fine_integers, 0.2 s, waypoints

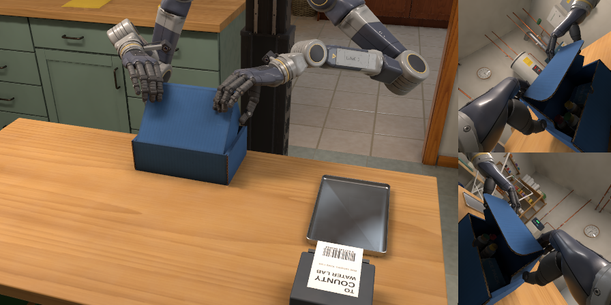R 499 -136 149, 53 31 -79, 53 60 60, 56, tips 16 11 125, 20 83 126, 4 82 125, -13 81 122, -27 83 109. L 496 59 143, 53 -31 -79, -53 60 -60, 59, tips 16 -10 124, 21 -85 126, 4 -83 125, -13 -84 122, -27 -86 109. Base. Camera 1502 367 644, -83 -26 -50, -29 96 -1
49941,-13585,14944,10083,24438,7282,5633,1592,1128,12500,2042,8282,12578,370,8241,12531,-1268,8128,12170,-2745,8281,10920,49578,5893,14312,-10158,24415,-7277,5900,1567,-1002,12420,2111,-8518,12594,371,-8285,12515,-1273,-8395,12187,-2735,-8577,10895,0,0,0

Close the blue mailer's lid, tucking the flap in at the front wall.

49782,-14109,17032,10928,24581,7018,3937,1592,2528,12300,2042,7582,12478,369,8008,12429,-1269,8429,12169,-2745,8581,10920,49599,5866,14235,-10157,24435,-7242,5635,1556,-1003,12425,2112,-8019,12579,373,-8303,12518,-1271,-8413,12188,-2750,-8549,10887,4,-2,-1
